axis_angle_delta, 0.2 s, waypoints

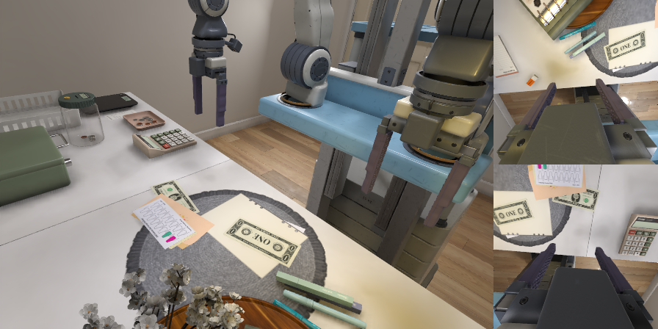R 562 -235 947, 0 0 -100, 0 -100 0, 80. L 550 215 969, 0 0 -100, 0 -100 0, 80. Camera 932 300 1206, -59 -62 -52, -75 66 6

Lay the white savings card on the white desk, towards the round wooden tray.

right position: 0.0 0.0 0.2
left position: 0.0 0.0 0.2
